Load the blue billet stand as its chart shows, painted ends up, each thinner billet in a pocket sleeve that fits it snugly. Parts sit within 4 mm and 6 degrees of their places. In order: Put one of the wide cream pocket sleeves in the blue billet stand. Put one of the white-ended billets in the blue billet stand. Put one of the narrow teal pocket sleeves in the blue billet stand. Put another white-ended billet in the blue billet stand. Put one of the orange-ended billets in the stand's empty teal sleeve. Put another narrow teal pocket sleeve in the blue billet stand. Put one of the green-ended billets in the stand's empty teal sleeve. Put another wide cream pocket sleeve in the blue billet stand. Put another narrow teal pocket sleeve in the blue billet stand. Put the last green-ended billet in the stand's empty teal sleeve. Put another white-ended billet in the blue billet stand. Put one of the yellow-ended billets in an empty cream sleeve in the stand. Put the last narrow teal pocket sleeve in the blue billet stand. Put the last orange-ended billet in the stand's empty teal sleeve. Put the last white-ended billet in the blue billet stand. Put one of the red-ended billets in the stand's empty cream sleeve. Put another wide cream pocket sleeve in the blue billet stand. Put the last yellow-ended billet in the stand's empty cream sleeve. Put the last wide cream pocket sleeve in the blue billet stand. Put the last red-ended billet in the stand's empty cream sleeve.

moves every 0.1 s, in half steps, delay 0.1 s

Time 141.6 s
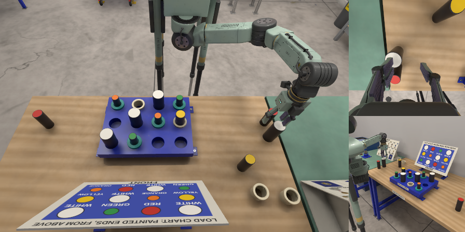C557 R608656348499600500400499496066e598619434

R543504495e496496490
hold
hold
hold
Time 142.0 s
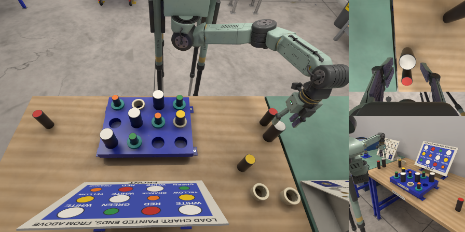C557 R614656347500600500400500497066e597618433

hold
hold
R499516499
R499534499
R500550500
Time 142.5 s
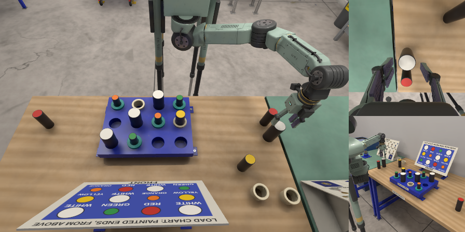C557 R613659347500600500400500497066e598620434

R500552500
R500546500
R500530500
R500516500
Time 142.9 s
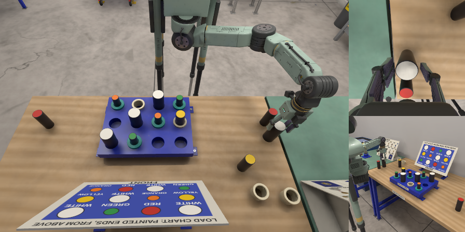C557 R613668347500600500400500497066e600625435

hold
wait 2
R500500500500500500473
hold
hold
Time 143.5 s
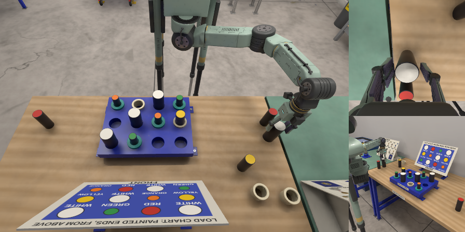C557 R613669347500600500400500497064e600625435

hold
hold
hold
hold
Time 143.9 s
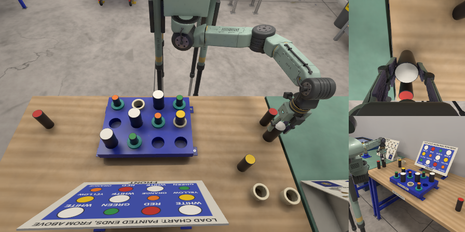C557 R613669347500600500400500497049e600625435

hold
hold
hold
R500486500
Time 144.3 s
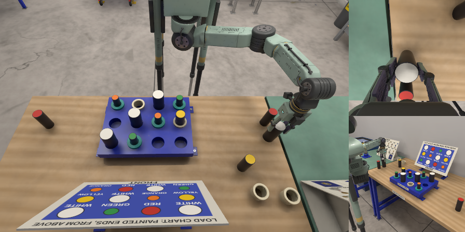C557 R613669347500600500400500497048e600625435

R499464499e493476496
R480446497e490466493
R452434494e489464491
R422432489499498499500e487470493
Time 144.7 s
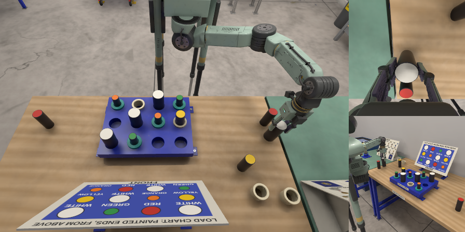C557 R611664347500600500400500497048e599621434

R405446486500496500500e486474486
R393458484499496501500e486478483
R391470486500494500500e485478481
R390470484500494500500e482478476
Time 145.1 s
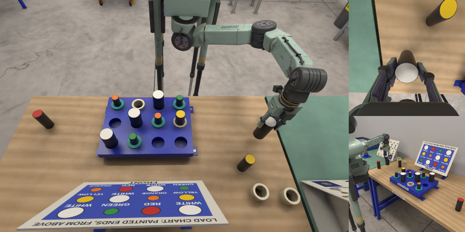C557 R591656344500600500400500494048e596617431

R390472484501494501500e479480470
R393472484499494501500e478480466
R390474484500494500500e474478464
R388474486500494500500e470478460
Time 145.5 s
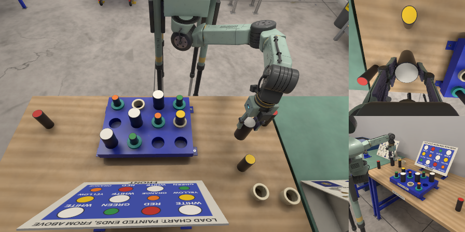C557 R569653340500600500401500490048e592613424

R391474486500494500500e467480457
R391474483499494501500e463478456
R390474484499494501500e458476454
R390476484500494500500e454478453
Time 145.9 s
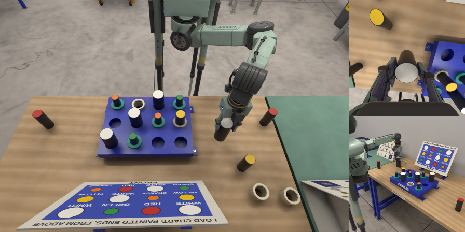C557 R546650337500600500401500485048e584610415

R388476486500494500500e450478451
R391482486500494500500e448484450
R394488486500496500500e447488451
R413498487e455492463
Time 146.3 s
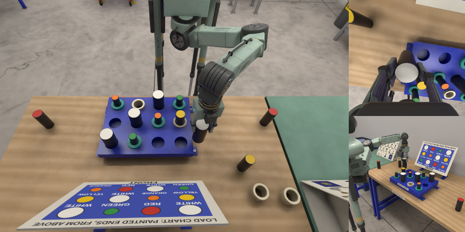C557 R524648334500600500402500481048e574607404

R436508492499498501500e471500473
R466508497e486504486
Re496502496
R499490501
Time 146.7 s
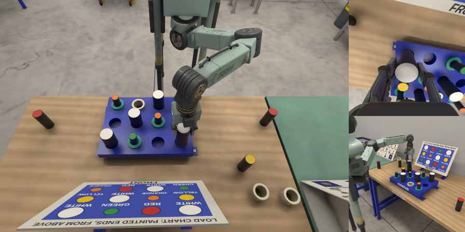C557 R512651332500600500402500480048e569607400

hold
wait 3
R501488504
hold
hold
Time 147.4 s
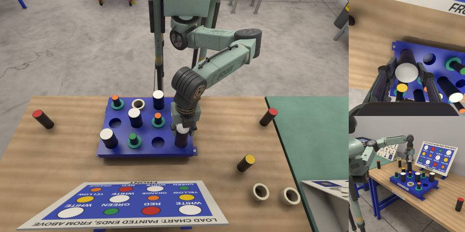C557 R512651332500600500402500480048e570608400

hold
R499492501
R499498501
R499502501
R499504501
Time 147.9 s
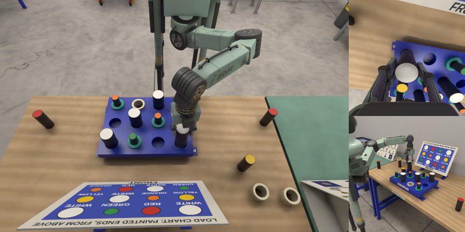C557 R512653332500600500402500480048e570608400

R501504501e501500501
R501508501e503502503
R501516501e506508500
R499526501e506514497
